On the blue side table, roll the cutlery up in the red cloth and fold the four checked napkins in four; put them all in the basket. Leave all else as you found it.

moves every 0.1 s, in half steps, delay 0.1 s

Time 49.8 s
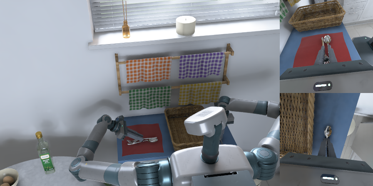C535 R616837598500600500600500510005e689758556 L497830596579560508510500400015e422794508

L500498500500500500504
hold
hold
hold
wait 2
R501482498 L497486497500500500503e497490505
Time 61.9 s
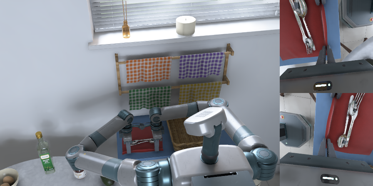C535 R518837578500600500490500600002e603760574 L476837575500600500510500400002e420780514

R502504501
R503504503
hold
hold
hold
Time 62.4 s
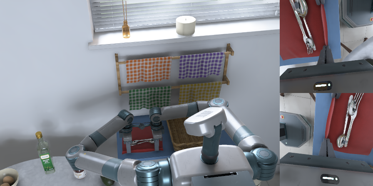C535 R518837579500600499490500599002e603760574 L476837576500600500509500400002e420780514

R502504501
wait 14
R502506501
hold
hold
R502504499
hold
hold
hold
hold
hold
hold
hold
hold
hold
hold
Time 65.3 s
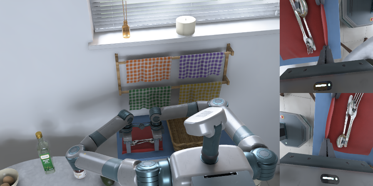C535 R518837579500600500490500599002e602760574 L476837576500600500509500400002e420780514

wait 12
R504506499
hold
R502504499
hold
hold
hold
hold
hold
hold
hold
R502500501 L501498502
R503492503 L501490504
R503484505502502499500 L502482506
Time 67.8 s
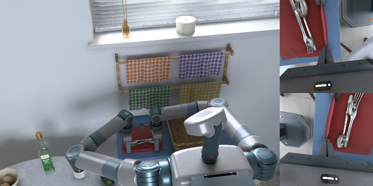C535 R518837579500600500490500599002e602760574 L476837576500600500509500400002e420780514

R503474505 L502472506
R503470505 L502468508
R502470508 L500470508
R501474512 L499474513
R502476514498500501500 L499476513498498501500
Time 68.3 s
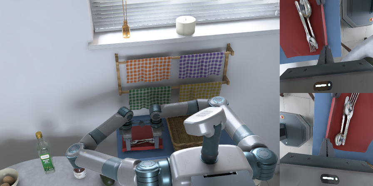C535 R518833580500600500491500600002e603757574 L476832578500600500510500400002e420777516

R500478516 L498476517
R501480518496500499500 L499476519496500501500
R500482523496500499500 L497478521
R500484525496500499500 L498482523496500499500
R500486525 L499484525e515486525
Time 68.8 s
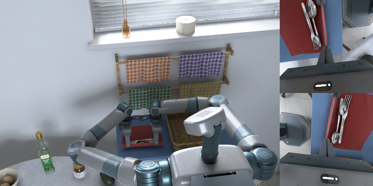C535 R518828585500600498491502600002e602755574 L476828582500600498510498401002e423776520

R500488525496500499500 L497486526496500501500e513480524
R500490525 L497490526496500501500e513478524
R501494527496500499500 L498494523496500501500e512480522
R500498525496500499500 L499498525496500499500
R500502525496500499500 L499500525496500501500
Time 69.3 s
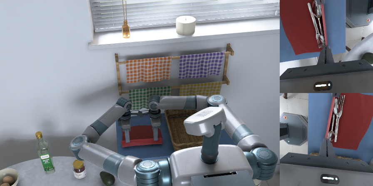C535 R517827591501600495491505599002e599755573 L475826588501600494510494401002e425771524

R500504525496500499500 L497502526496500501500
R501506527496500499500 L499504525496500501500
R501506527 L499504525496500501500
R500506525496500499500 L498504523496500501500
R500508525 L498506523496500501500
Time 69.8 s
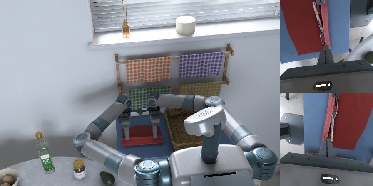C535 R517828596501600491491509599002e596756572 L475827593501600491510491401002e429771529

R500510523496500499500 L498508523496500501500
R500512523496500499500 L497512521496500501500
R501514520 L497512521496500501500
R502512516498500499500 L498512517496500501500
R503510512 L499508511
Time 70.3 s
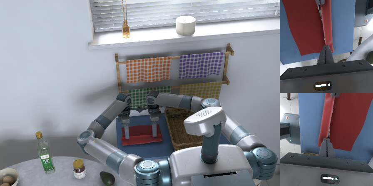C535 R516830601501599487491513599002e592758571 L474829598501599488510488401002e432772532

L501504504498500501500
R502502501500500500500
hold
hold
hold
